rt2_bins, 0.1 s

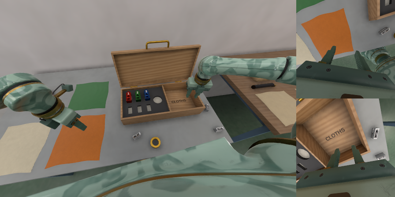R 400 -358 127, 0 1 -100, -35 -94 0, 38. L 337 230 202, 0 0 -100, -58 -81 0, 60. Base. Head -14 54. Camera 120 -18 594, 56 -14 -81, -25 -97 0

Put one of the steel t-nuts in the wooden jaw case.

0 122 114 128 127 129 123 175 128 128 128 128 128 128 116 128 128 128 128 128
